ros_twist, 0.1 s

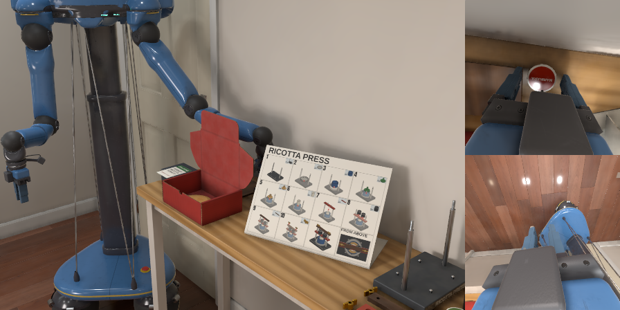R 426 -243 19, 0 1 -100, -77 -64 0, 26. L 408 700 25, -13 20 -97, 84 54 0, 80. Base. Camera 2238 450 841, -94 5 -35, 5 100 -1

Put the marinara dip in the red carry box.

right_twist: {linear: {x: 0.000, y: 0.000, z: 0.000}, angular: {x: 0.00, y: 0.00, z: 0.00}}
right_gripper: {position: 0.026}
left_twist: {linear: {x: 0.000, y: 0.000, z: 0.000}, angular: {x: 0.00, y: 0.00, z: 0.00}}
left_gripper: {position: 0.052}
cmd_vel: {linear: {x: 0.000, y: 0.000}, angular: {z: 0.00}}
